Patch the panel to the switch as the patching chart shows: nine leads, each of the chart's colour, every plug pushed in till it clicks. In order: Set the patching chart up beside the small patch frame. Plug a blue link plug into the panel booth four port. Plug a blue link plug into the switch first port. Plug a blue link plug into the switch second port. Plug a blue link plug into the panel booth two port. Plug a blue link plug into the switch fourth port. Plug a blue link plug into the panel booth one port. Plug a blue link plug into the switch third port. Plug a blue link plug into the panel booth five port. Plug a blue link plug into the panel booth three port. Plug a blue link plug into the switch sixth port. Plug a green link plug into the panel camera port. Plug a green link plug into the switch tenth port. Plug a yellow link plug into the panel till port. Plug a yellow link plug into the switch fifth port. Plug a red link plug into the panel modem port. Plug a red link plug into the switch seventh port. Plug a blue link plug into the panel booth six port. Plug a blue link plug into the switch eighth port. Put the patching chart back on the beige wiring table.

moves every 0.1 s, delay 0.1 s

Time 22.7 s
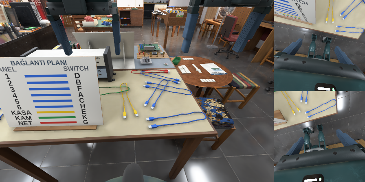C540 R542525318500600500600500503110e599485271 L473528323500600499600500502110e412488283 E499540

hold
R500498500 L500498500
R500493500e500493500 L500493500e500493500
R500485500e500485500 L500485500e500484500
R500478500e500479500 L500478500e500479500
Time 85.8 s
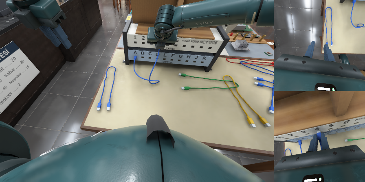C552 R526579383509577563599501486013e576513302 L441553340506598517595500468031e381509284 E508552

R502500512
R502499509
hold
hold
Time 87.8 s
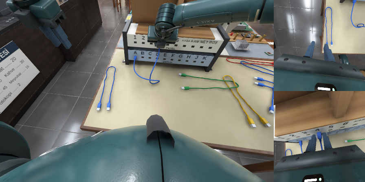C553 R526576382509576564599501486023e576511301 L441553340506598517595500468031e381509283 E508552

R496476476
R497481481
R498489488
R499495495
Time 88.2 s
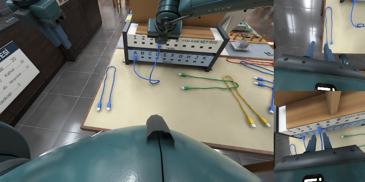C553 R525567373509576565599501486023e579503297 L441553340506598517595500468031e381509283 E508552

hold
R500500500
hold
B500500501
B497503511
B493509528
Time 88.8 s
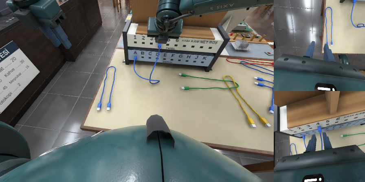C553 R525567373509576564599501486023e580502296 L441553340506598517595500468031e381509283 E508552

B488515546
B486519556
B485519557
B488516546
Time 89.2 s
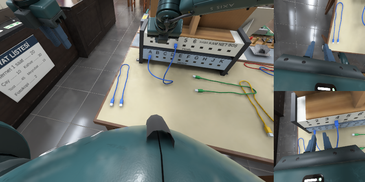C553 R525567372509576564599501486023e580502296 L441553340506598517595500468031e381509283 E508552

B492510529
hold
hold
hold
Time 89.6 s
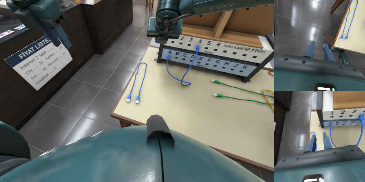C553 R525567373509576564599500486023e580502296 L441553340506598517595500468031e381510283 E508552

hold
hold
hold
hold
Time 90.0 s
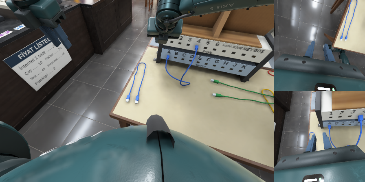C553 R525567373509576564599501486023e580502296 L441553340506598517595500468031e381509283 E508552

R510498492498500500503 L504504500501492500497
R521497483496500500506 L509508501501483500500
R532495474494501501500 L514511501502475500500
R538495469493501501500 L516513500502470500500
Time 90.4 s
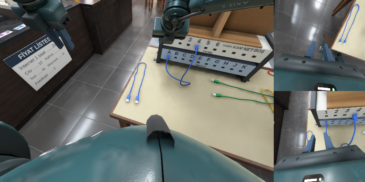C553 R531566368509578562599500486029e584501294 L443555341503598518599500484028e382509284 E508552

R541493467492501501500 L516515500502467500500e516486513
R542493466492500501500 L517516500503466500500e519484514
R542494466492500501500 L517515500503466500500e521485516
R542494466492501501500 L517515499502466500500e524486518
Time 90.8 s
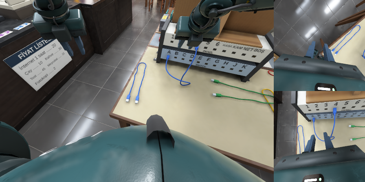C553 R546563356508584554599500485029e601499283 L449560341494598521597501525028e389503290 E508552

R542494466491501501500 L517515499502466501500
R541494466491501501500 L517516499502466501500
R541494467492501502500 L518515499502466501500
R542494467492501502500e528511460 L518515498502466501500e533491519
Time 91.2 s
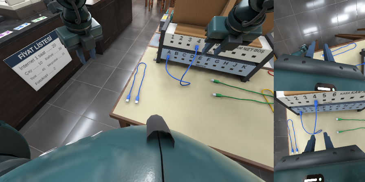C553 R565560340507590543599500484029e615501268 L457568340481597517569501573028e400498298 E508552

R543494466492500501500 L518515498502466502500e535493518
R542493466491500501500 L518515498501466502500
R542494465491501501500 L519516498501466502500e528510520
R542494466492501501500 L519516498501466502500e526513520
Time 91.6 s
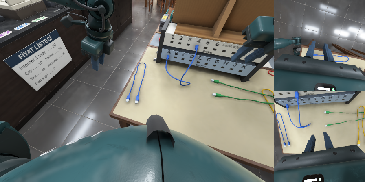C553 R583557326505594533599501484029e626508251 L464574339471596507526501597028e414496306 E508552

R542494466492501501500 L519516497500466502500e527511517
R541494467492501501500 L520515498500466502500e528508514
R537495471492500501500 L520515498500466502500e527510512
R531495476493500501500 L520515498499466502500e524511511
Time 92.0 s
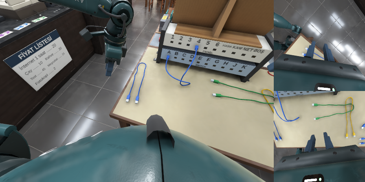C553 R600555312503597523598501482029e633518236 L473581338468594492476500597028e426501313 E508552

R521496484 L520516498499467502500e521512510
R513497490497501500500 L521516499499466502500e519513509
R506499496 L521516499499466501500e513519509
L521515499498466501500e507523509
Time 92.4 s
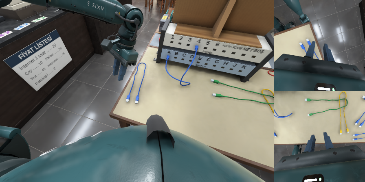C553 R608553306503598517598501482029e634524230 L482587337473593475433500574028e436506318 E508552

R500500500 L521516499498467501500
L520517498498468501500
L516522495499474500500
L510526493499482500500
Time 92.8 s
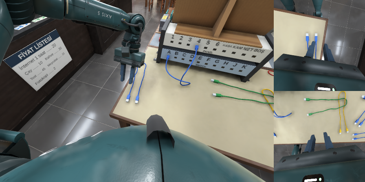C553 R608553305503599517598500482029e634524230 L490594337486592462407500535028e439514321 E508552

L504523493499490500500
L501514495500497500500
L499506497
L500502499
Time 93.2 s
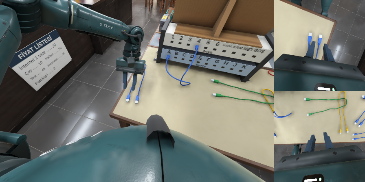C553 R608553305503599517598500482029e634524230 L492602334490591460403500524028e439519322 E508552

hold
hold
hold
L499504500496500501500
L498509499492500502497
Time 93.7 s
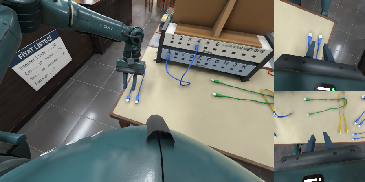C553 R608553306503599517598500482029e634524230 L492602334490591460403500524028e439519322 E508552

L498514498488500503500
L497516497487500503500
L497518495490500503500
L498519494494500502500e502523501
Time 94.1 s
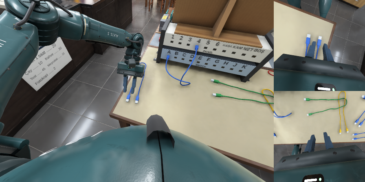C553 R608553305503599517598500482029e634524230 L491608333487583445403500524025e444527324 E508552

L499515494
L498511496
L499506498
hold
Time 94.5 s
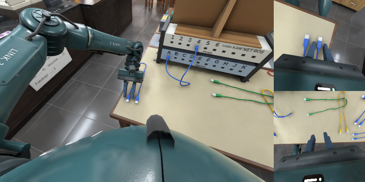C553 R608554306503599517598500482029e634524230 L490614331486581443403500524025e445535324 E508552

hold
L500502499500500500475
hold
hold
hold
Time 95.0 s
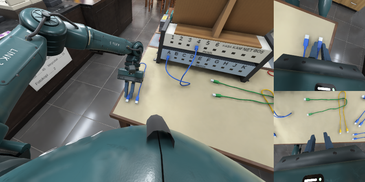C553 R608554305503599517598500482029e634524230 L490614331486581443403500524014e444535324 E508552

hold
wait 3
R490504504501508499500 L499490501
R478509508501518499500 L497479503
R466514510502527499500 L484472510
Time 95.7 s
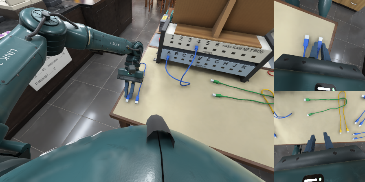C553 R607554306504598517597500477029e634523231 L490613331486581443403500524013e444534324 E508552

R460517512502532498500 L469475516500499500500
R456518513502534498500e485467537 L459481519
R456518513503535498500e478464543 L455487520
R456518513503536498500 L453492520500499500500
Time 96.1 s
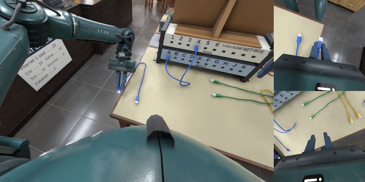C553 R591561311514598516579499439029e630512243 L480603337487581443403500523013e436528323 E508552

R456518513502536498500 L453495520
R455518513502536498500 L452498520500499501500
R454518513502536497500e454480552 L454499520
R454518513502535497500e450486549 L460499517
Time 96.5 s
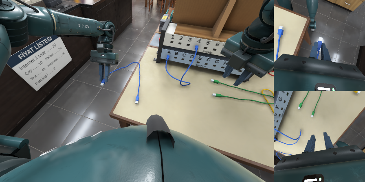C553 R572569316524597509539499408029e616500265 L460600346488581443402500521013e426527321 E508552

R455518512501535497500e449493546 L467499514500499500500
R455518512501535498500e449500541 L478499510
R454518513501535498500 L487499506
R453518513500535497500 L494500503
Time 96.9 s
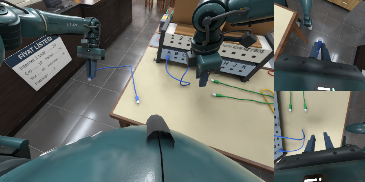C553 R552576322530595496488500401029e594496285 L446600352489581443402501520013e422529320 E508552

R453518513499534497500
R452519513499535498500
R452518514500535498500
R451518514500535498500
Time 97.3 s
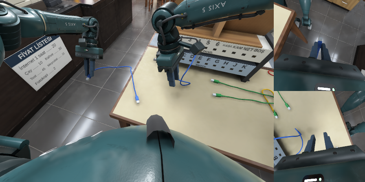C553 R532584327528594479441499419029e574503298 L445599353488581443402500520013e421529320 E508552

R451519514499535499500
R452519515498535499500
R454520514498534499500
R463525508499527499500e475534505
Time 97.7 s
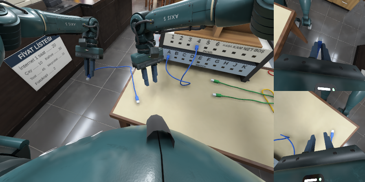C553 R511592333516592465409500458029e556515305 L445599353488581443402500520013e421529320 E508552

R475528501500519500500e488531505
R489524498500510500500e500522502
R497516497e504513501
R501507498
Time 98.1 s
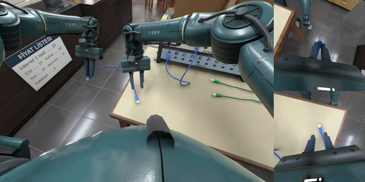C553 R500602334506591459401501487029e548528306 L445600353488581443402500520013e421529320 E508552

R501503499
hold
hold
hold
R499503499496498500500
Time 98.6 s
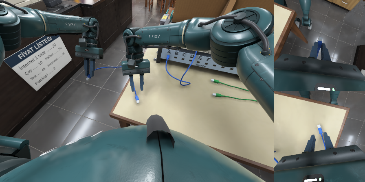C553 R500604333506591460401501487029e549530307 L445599353488581443402500520013e421529320 E508552

R499507497492497499497
R498512496488496498500 L500500500
R498514495487495498500
R498517493490495499500
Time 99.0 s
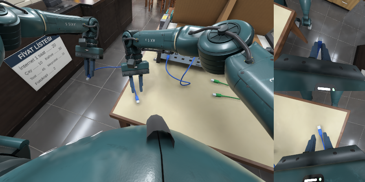C553 R499607332508587451401500484026e543536306 L445599353488581443402500520013e421529320 E508552

R500518492494497499500
R501516494
R501512496
hold
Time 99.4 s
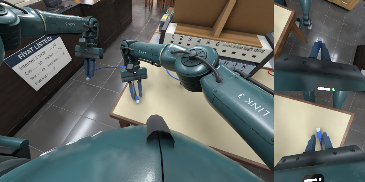C553 R499614329512581442402499479026e535546303 L445599353488581443402500520013e421529320 E508552

R501503499
R501503499500500500474
hold
hold
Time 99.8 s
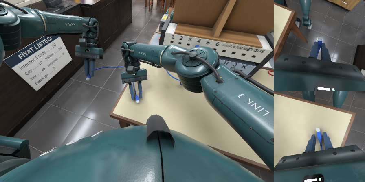C553 R499615329511581442402499479025e536547304 L445599353488581443402500520013e421529321 E508552

hold
hold
hold
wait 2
R501488499
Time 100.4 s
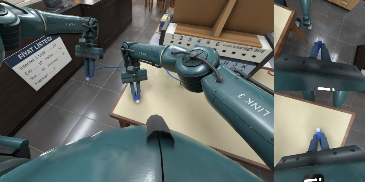C553 R499615329511581442402499479013e536547304 L445599353488581443402500520013e421529321 E508552

R502473499500499499500
R508458502500494500500
R515455502499488500500
R525464504499482500500
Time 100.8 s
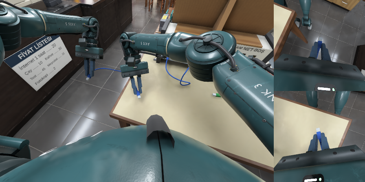C553 R501602329515581444404500473013e540539305 L445599353488581443402500520013e421529320 E508552

R530478505499477500500
R534487506500475499500
R534489506500474499500 L501500500500501501500
R534489506500474500500 L506498501500506501500
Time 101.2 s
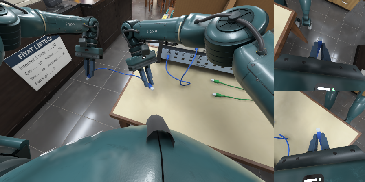C553 R514593332533581452418500443013e546529306 L445599353488581443402500520013e421529320 E508552

R534489506499474500500e518476498 L513496502500513500500
R534489506499474500500e520476497 L520494504500519500500
R534489507500474499500 L524493504499523500500
R533489507500474500500 L526493505500525500500
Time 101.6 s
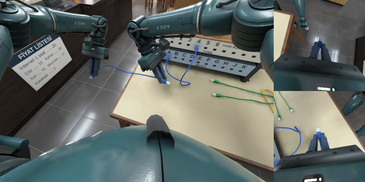C553 R528589334549581467445499416013e554520306 L451598354476581446408500540013e427528322 E508552

R533489507500474500500 L526493505500525500500
R532489506500475500500 L526493505500525500500
R532490507500475499500 L526493505500525500500
R532490507499474499500 L527493506500525500500
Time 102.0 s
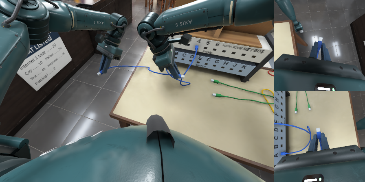C553 R542585337557581488480500402013e565511303 L462595356459581458429500570013e439526323 E508552

R532490507499474500500 L527493506500525500500e528492499
R533489506500474500500 L527493506500525500500
R532489506500475500500 L526493505500525500500
R531489507500475500500 L527493506500525500500
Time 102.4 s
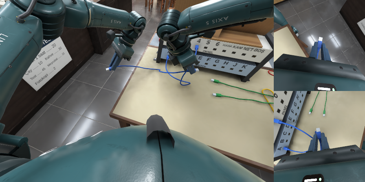C553 R556580340558581511518500402013e579504297 L473592358446581476459500591013e450523323 E508552

R531490507500475500500e537487476 L527492506500525500500
R531491506500474500500e541493473 L527493506500525500500
R530491506500474500500e546505472 L527493506500525500500
R530492507500474500500e548510468 L527493506500525500500
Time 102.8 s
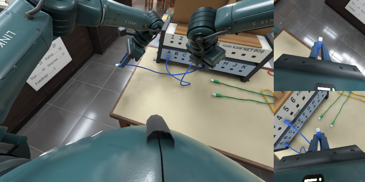C553 R569576343550581532553500415013e595499287 L484589360441581496495500600013e458520321 E508552

R531492507500474500500e547515465 L528492506500525500500
R530494506500474500500e545521463 L528493506500525500500
R530496506500474500500 L528493506500525500500
R527497506500476500500e533524464 L528493506500525500500
